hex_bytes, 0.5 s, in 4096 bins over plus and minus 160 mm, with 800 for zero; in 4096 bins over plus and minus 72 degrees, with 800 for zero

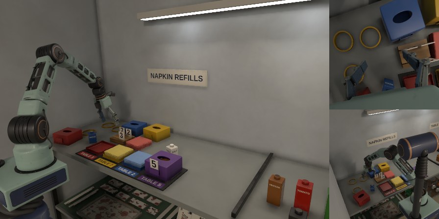R -369 465 1422, 17 96 22, 80 -1 -60, 119. Base. Camera 562, -1 27 96, 100 3 0

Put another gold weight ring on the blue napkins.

AD83199D17FE8AF7FB231800800800
